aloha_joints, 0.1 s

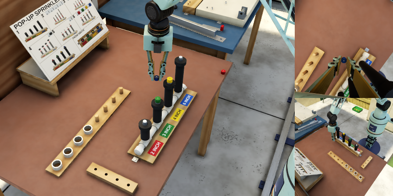R joints 17 44 104 0 31 48, 770 -232 122, 2 -1 -100, -91 -42 -1, 21. Torso joints 165. Camera 251 834 1109, 34 -64 -69, -88 -47 0
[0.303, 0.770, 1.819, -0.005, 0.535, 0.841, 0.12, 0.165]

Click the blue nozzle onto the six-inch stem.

[0.307, 0.711, 1.800, -0.001, 0.628, 0.591, 0.07, 0.165]
